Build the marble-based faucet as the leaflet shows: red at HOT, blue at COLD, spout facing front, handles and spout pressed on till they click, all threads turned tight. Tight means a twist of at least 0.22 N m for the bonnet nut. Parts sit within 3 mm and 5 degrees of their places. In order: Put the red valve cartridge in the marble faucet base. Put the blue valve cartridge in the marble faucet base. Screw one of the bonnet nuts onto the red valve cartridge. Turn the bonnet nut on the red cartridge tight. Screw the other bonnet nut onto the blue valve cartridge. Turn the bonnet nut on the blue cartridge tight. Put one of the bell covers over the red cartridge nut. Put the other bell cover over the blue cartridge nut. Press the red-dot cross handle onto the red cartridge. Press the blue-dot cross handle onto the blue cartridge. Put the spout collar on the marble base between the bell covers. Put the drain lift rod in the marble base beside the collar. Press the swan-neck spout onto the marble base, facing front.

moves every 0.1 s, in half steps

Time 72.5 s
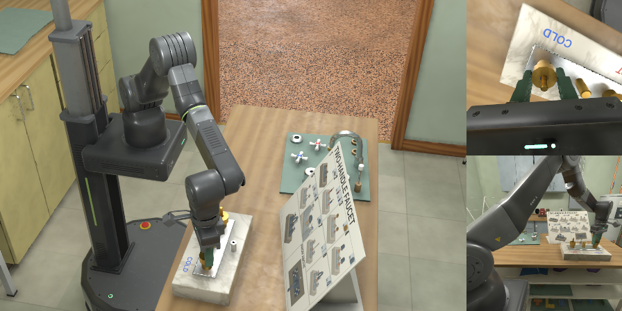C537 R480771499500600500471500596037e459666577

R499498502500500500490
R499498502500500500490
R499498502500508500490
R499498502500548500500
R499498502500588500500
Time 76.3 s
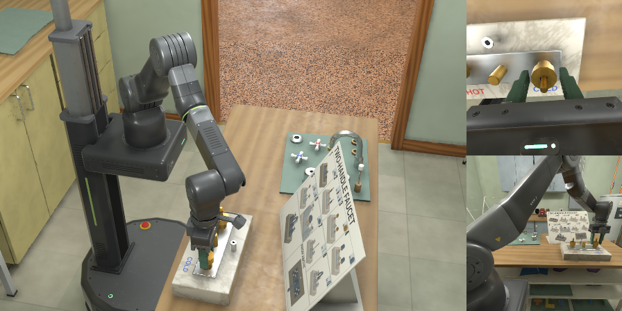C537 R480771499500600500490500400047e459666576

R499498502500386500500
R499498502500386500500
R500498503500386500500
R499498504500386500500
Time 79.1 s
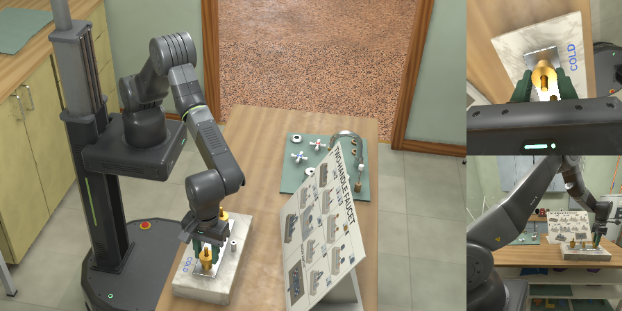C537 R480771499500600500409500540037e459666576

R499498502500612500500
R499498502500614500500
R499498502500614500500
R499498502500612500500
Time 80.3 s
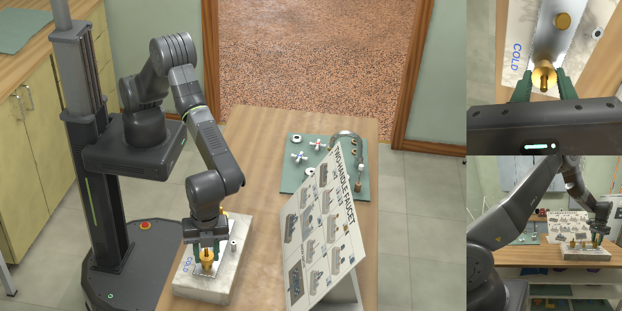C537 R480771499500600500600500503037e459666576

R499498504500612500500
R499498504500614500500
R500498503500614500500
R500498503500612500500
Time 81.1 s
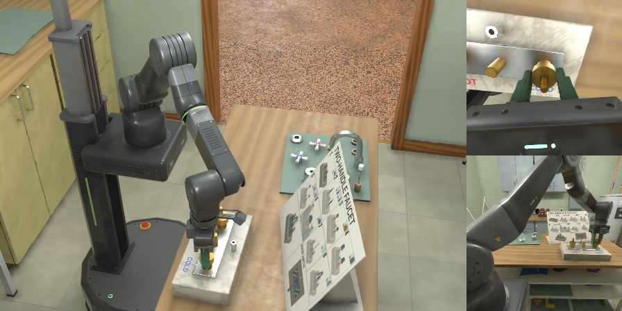C537 R480772499500600500486500401037e459666576

R500498503500612500500
R500498503500590500510
R499498502500548500500
R499498502500516500500
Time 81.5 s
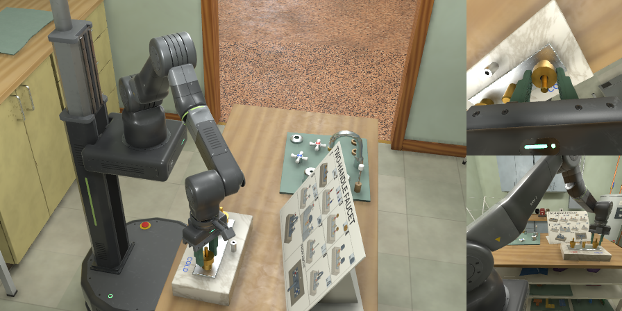C537 R480772499500600500430500428037e459666576

hold
hold
hold
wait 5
R499496502498452499500
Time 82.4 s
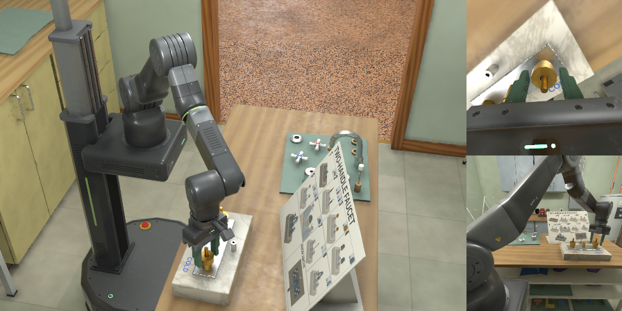C537 R480772499500600500429500429047e459666576

R499496502498404499500
R497498503500388500500
R497500503500386500500
R499498502500386500500
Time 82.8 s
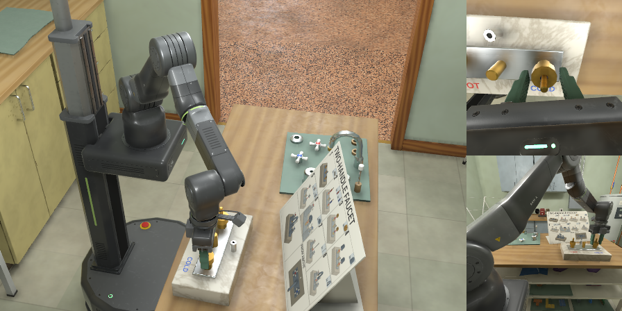C537 R480772499500600500501500400047e459666576

R499498502500386500500
R500498503500386500500
R499498504500386500500
R497498503500386500500
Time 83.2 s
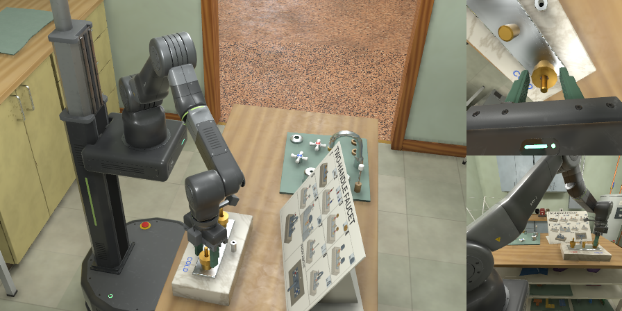C537 R480772499500600500578500437047e459666576

R499498502500388500500
R499498502500388500500
R499498502500386500500
R499498502500386500500
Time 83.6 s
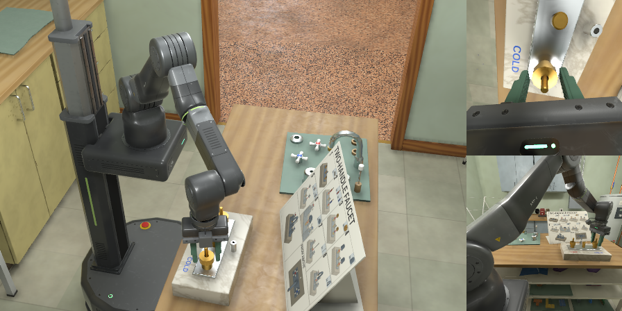C537 R480772499500600500598500519047e459666576

R499498502500386500500
R499498504500386500500
R499498504498386499500
R499496502498386499500
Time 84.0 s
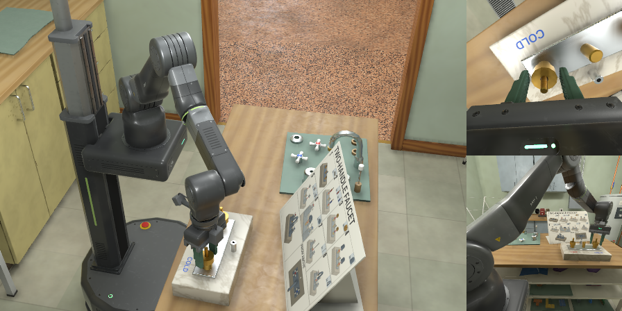C537 R480772499500600500549500587047e459666576

R499496502500388500500
R499498502500388500500
R499500502500386500500
R497498503499386502500
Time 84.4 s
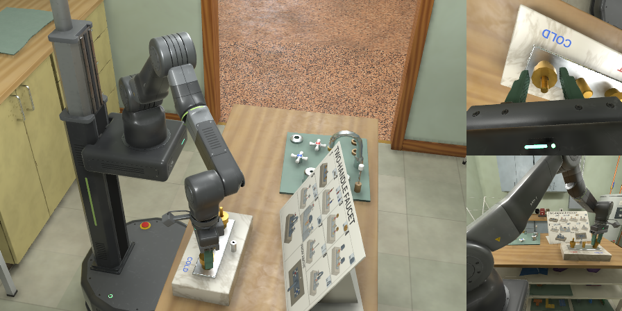C537 R480771499500600500475500597047e459666576

R499498504499386502500
R500498503500386500500
R499498502500394500460
R497498500498436499460
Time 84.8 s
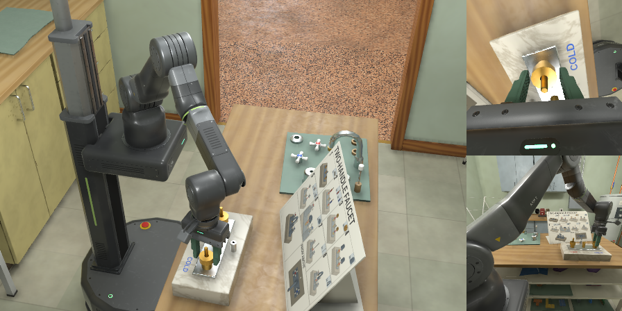C537 R480772499500600500406500535047e459666576

R499498502498478499460
hold
hold
R497498503500500500490
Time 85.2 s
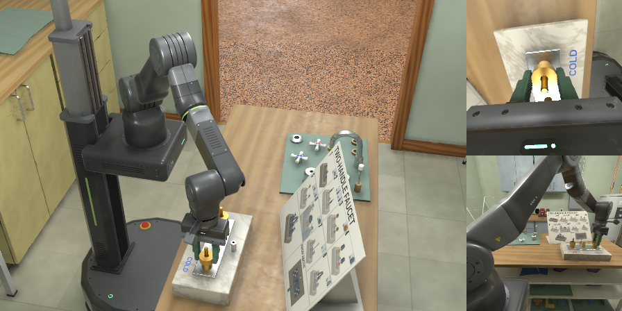C537 R480772499500600499403500526037e459666577

R497498503500508500490
R497498503500548500490
R497498503500592500500
R497498503501610498500
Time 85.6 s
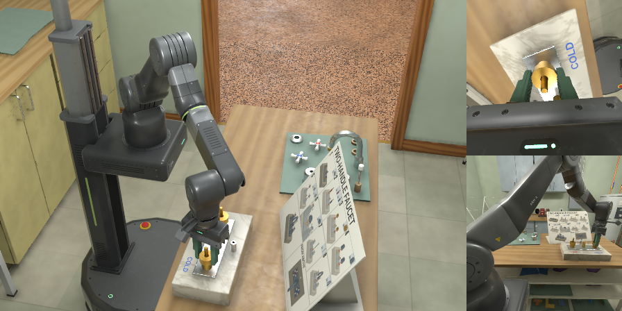C537 R480772499500600499419500558037e459666577

R497498503501612498500
R497498503500612500500
R497498503500614500500
R499498502500614500500
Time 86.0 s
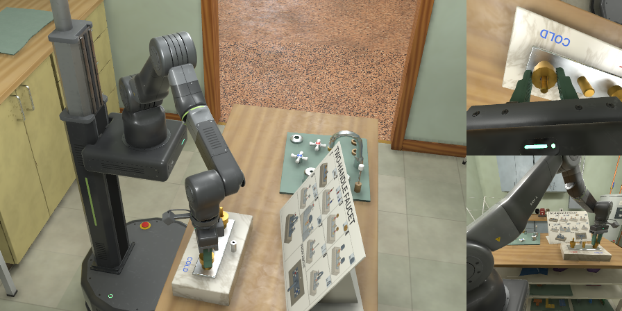C537 R480772499500600500492500600037e459666576

R499498502500612500500
R499498502500612500500
R499498502500614500500
R499498502500614500500
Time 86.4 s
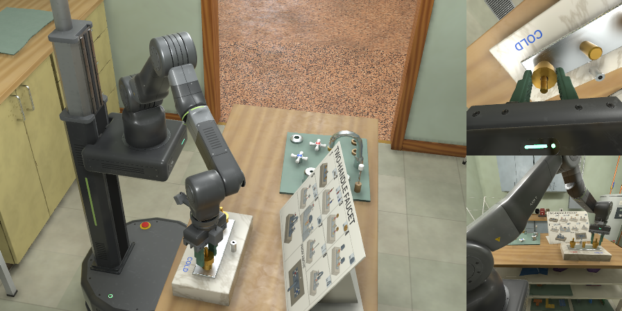C537 R480772499500600500562500578037e459666576

R499498502500612500500
R499498502498612499500
R499498502498614499500
R497498500500614500500
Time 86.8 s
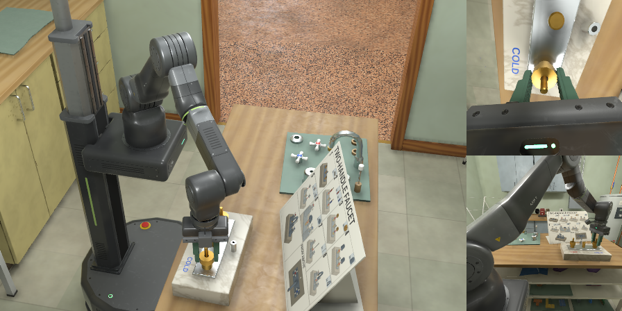C537 R480772499500600500600500492037e459666576

R497498500500612500500
R497498500498612499500
R496498502500614500500
R496498502500614500500
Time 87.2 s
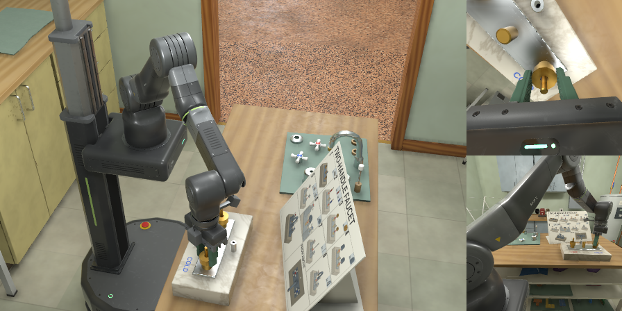C537 R480772499500600500558500419037e459666576

R496498502500612500500
R496498502500612500500
R496498502500614500500
R496498502500614500500
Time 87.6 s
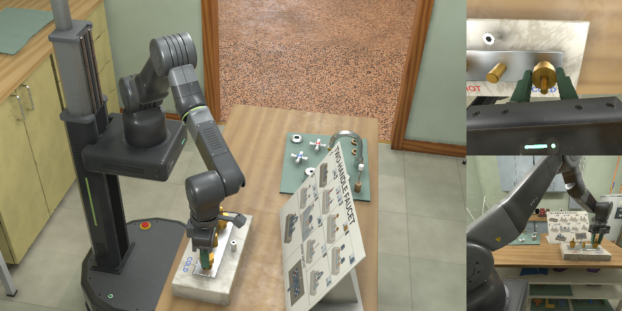C537 R481772499500600500476500403037e459666576

R496498502500606500510
R497498503500568500500
R497498503500528500500
R497496503500508500500
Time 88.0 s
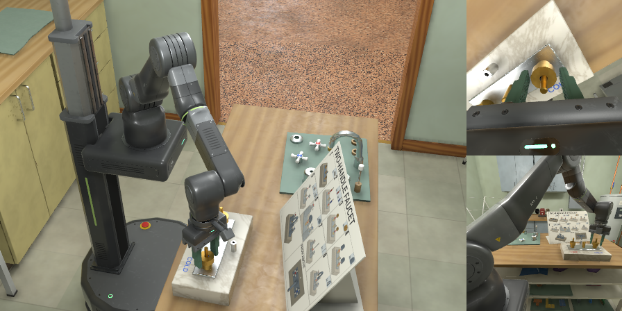C537 R480772499500600500430500429047e459666576

hold
hold
hold
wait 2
R499498502500452500500
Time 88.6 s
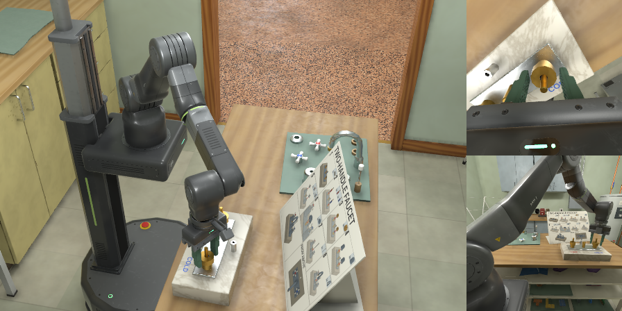C537 R480772499500600500429500429047e459666576

R499498502500406500500
R499498502500390500500
R500498503500388500500
R500498503498388499500
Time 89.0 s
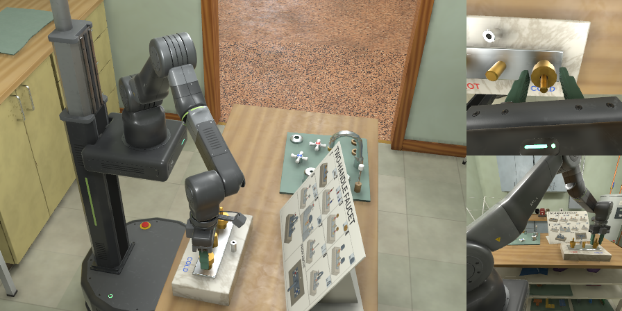C537 R480772499500600500500500400047e459666576

R497498503498388499500
R497498503500390500500
R499498502500390500500
R499498502500388500500
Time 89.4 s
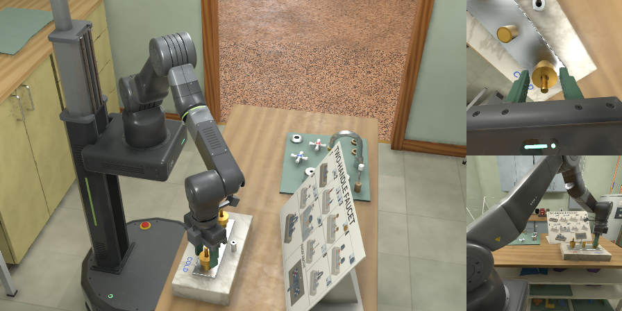C537 R480772499500600500575500434047e459666576

R497498503500388500500
R497498503500388500500
R499498502500388500500
R500498503500388500500
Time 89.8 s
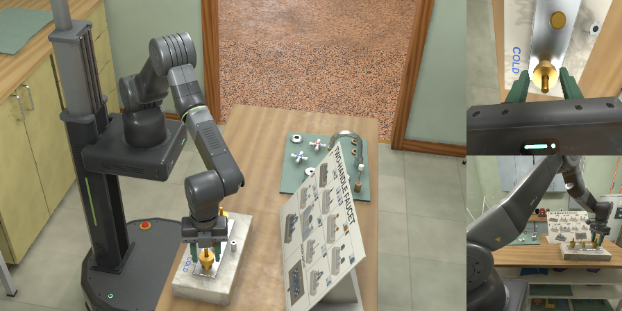C537 R480772499500600500599500514047e459666576

R500498503500388500500
R499498502500390500500
R499498502500390500500
R499498502498388499500
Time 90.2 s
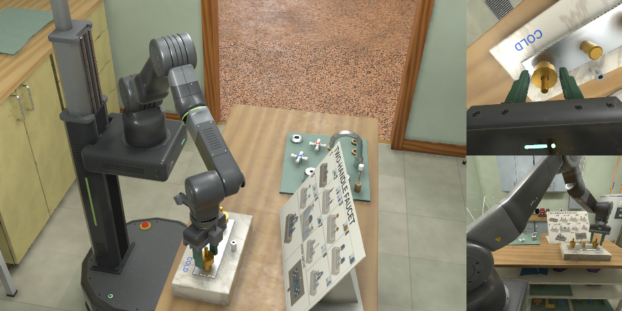C537 R480772499500600501563500578047e459666576

R499498502498388499500
R497498503499388502500
R497498503499388502500
R500498503500388500500
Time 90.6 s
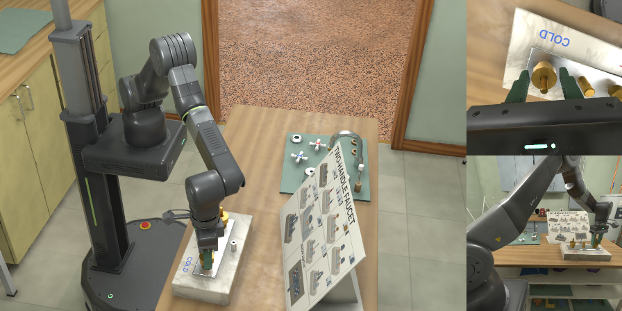C537 R480772499500600500472500596047e459666576

R499498502500396500460
R499498502500436500460
R497498503500480500460
hold
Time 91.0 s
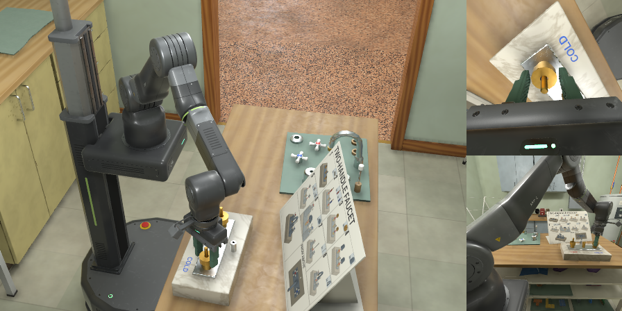C537 R480772499500600500429500571037e459666576

R497498503500500500463
hold
R497498503500508500500
R497498503500546500500
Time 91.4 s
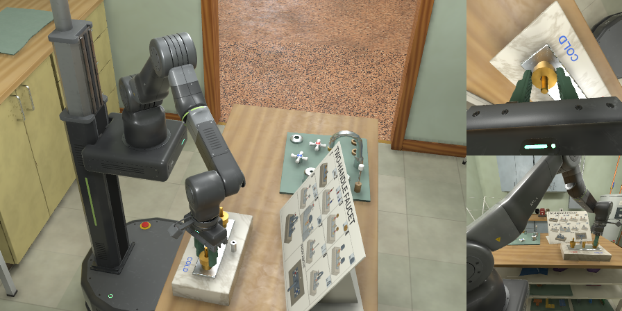C537 R480772499500600500434500575037e459666576

R497498503500586500500
R497498503500602500500
R499498502498604499500
R499498502500606500500
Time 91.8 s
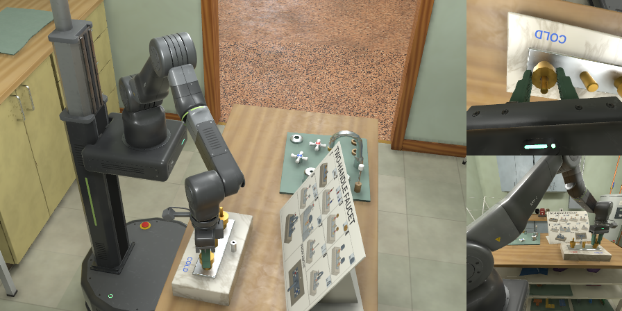C537 R480772499500600500495500600037e459666576

R499498502500606500500
R499498502500606500500
R499498502500606500500
R499498502500606500500
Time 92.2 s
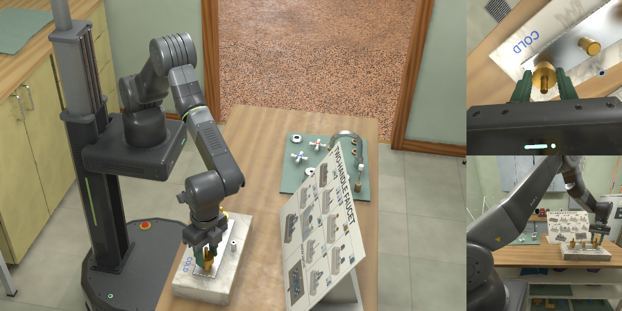C537 R480772499500600500570500572037e459666576

R499498502500604500500
R499498502500604500500
R499498502499606502500
R497498500499606502500
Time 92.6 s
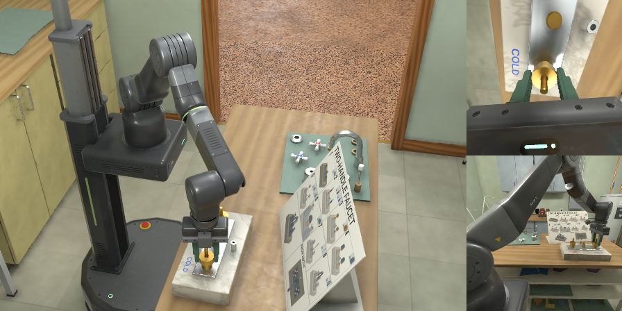C537 R480772499500600500599500489037e459666576

R497498500500606500500
R497498500500606500500
R497498500499606502500
R496498502499606502500
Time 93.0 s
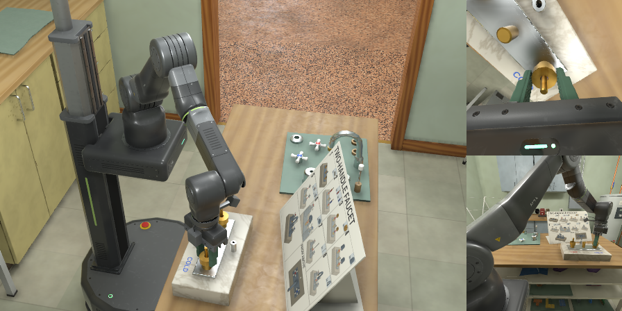C537 R480772499500600500561500420037e459666576

R496498502498606499500
R496498502498606499500
R497498503500606500500
R497498503500606500500
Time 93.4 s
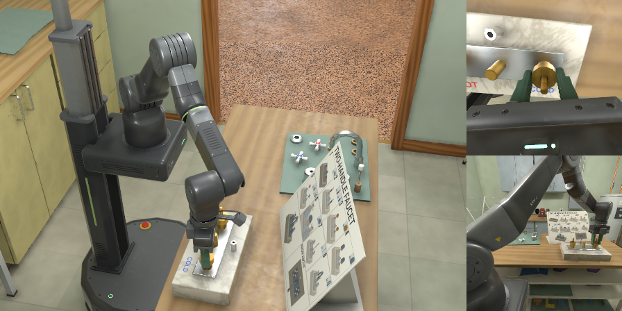C537 R480772499501600500484500401037e459666576

R497498503500600500500
R497498503500578500500
R497498503500552500500
R497498503500528500500
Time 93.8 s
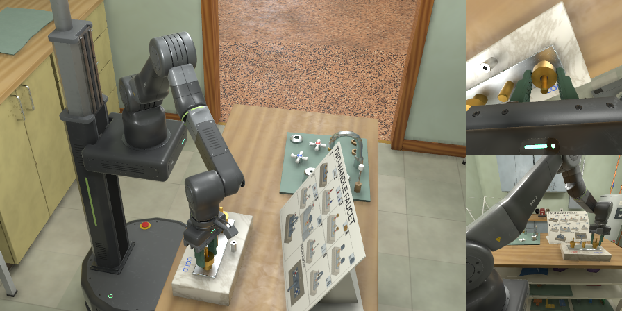C537 R480772499500600500439500421037e459666576

hold
hold
R499498502500504500510
R499498502500504500509
hold
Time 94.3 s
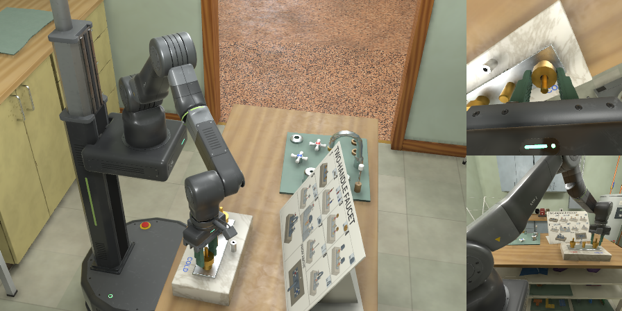C537 R480772499500600500437500422038e459666576

hold
hold
hold
R499496502500500500500
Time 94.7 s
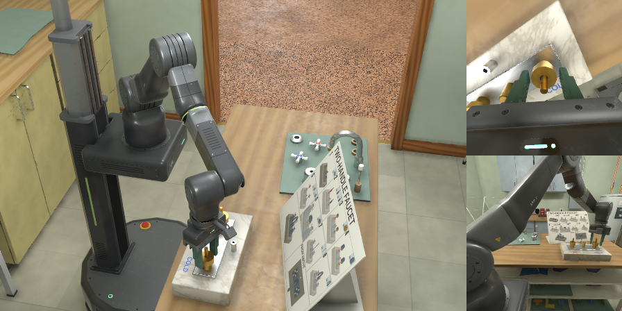C537 R480772499500600500436500423046e459666576

R499482502
R499466504
R502442507
R507422516500498500516
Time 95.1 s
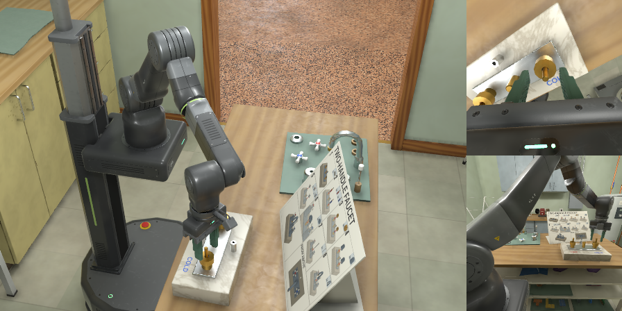C537 R481763500500600500437500423046e458663579

R525416542500494500500
R543428573500488500500
R558460596500482500500
R565494605500478500500
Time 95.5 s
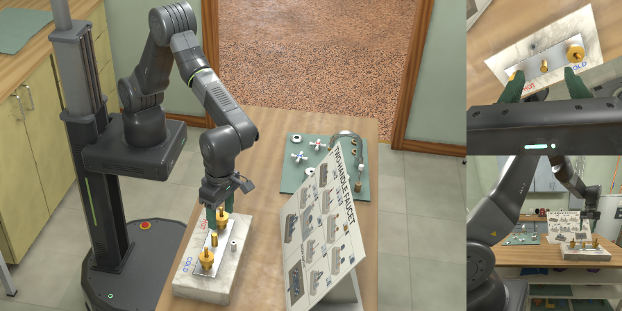C537 R491751516500600499445500416062e459652592

R567512609502474501500
R567518609500472500500
R567520609500472500500
R567520609500470500500
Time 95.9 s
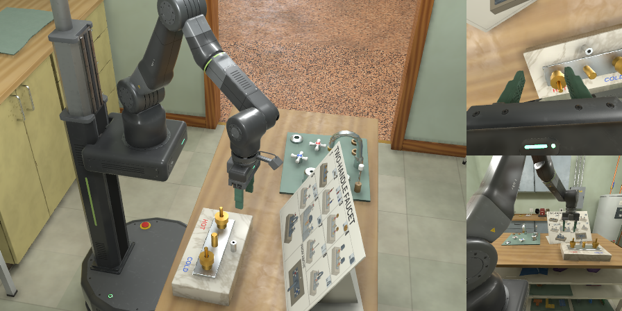C537 R507755540500600499464499407062e464647605

R567518609501470498500
R567518609501470498500
R569518608501468498500
R571518608500468500500
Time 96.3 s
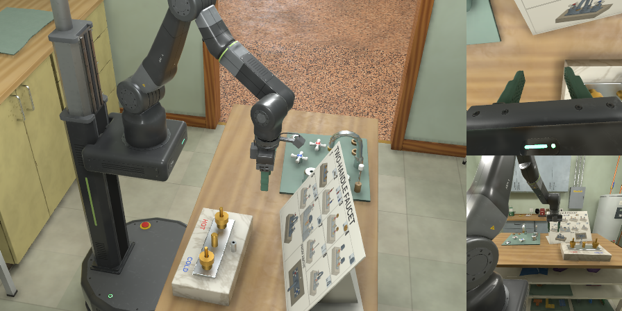C537 R522760564500600500488500401062e470645616

R574520605500472500500
R576520602501472498500
R582520595501474498500
R587520589501478498500
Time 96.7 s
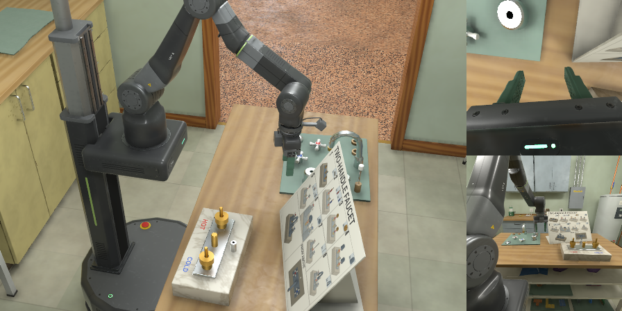C537 R541765586500600499509499400062e479648626

R594522577501480498500
R593528563500484500500
R566536540500492500500
R533540520501498498500
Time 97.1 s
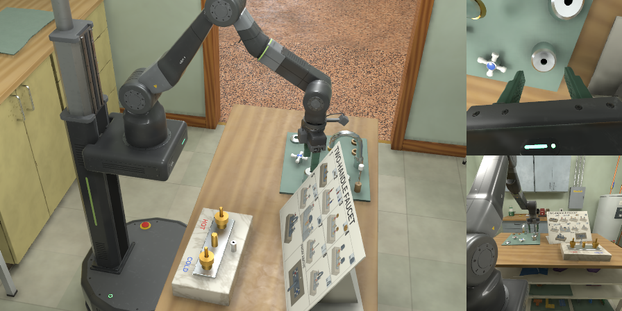C537 R558772597499600499518499402062e492656631

R510526506
hold
hold
hold
hold
